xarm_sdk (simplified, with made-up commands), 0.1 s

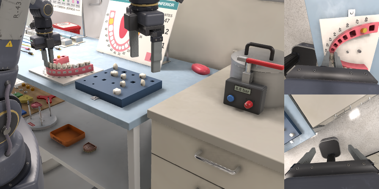R 443 -139 253, 0 1 -100, -12 -99 -1, 110. L 391 519 57, 0 0 -100, 99 13 0, 13. Base. Camera 35 -781 511, 48 77 -42, 85 -53 -1
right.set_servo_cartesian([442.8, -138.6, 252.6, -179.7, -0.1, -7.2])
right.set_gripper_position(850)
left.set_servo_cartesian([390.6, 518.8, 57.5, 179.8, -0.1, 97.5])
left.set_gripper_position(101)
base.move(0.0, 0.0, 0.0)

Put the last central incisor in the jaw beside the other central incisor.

right.set_servo_cartesian([442.9, -138.5, 252.6, -179.6, -0.1, -7.2])
left.set_servo_cartesian([390.3, 518.5, 53.8, 179.7, -0.1, 97.5])
left.set_gripper_position(0)
